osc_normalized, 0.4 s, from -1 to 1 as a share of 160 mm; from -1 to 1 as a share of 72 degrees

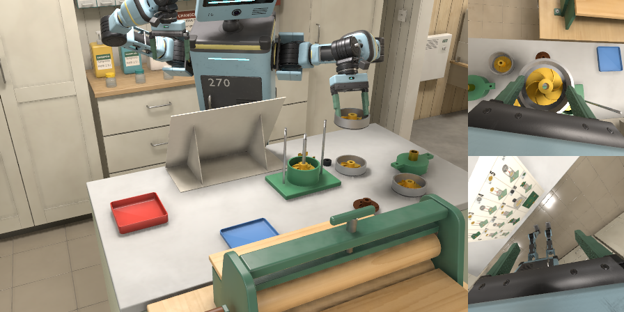R 403 -159 397, 0 0 -100, 0 -100 0, 110. L 548 476 269, 47 16 -86, 34 -94 1, 83. Base. Camera 1927 348 794, -88 -16 -45, -18 98 -2

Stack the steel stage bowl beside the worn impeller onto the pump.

[0.000, 0.000, 0.000, 0.000, 0.000, 0.000, -1.00, 0.010, -0.579, 0.097, -0.007, 0.004, -0.093, -0.68, 0.000, 0.000, 0.000]
